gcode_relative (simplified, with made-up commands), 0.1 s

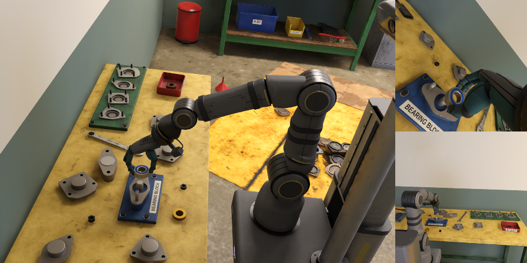R 459 -1 109, 0 0 -100, 100 0 0, 35, tips 13 12 104, 21 60 105, 5 60 105. Base. Camera 350 812 836, -3 -81 -58, -99 -4 11

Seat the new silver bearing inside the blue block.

G91 G1 X0.2 Y-0.2 Z-5.3 A0.0 B0.0 C0.0 S20.2
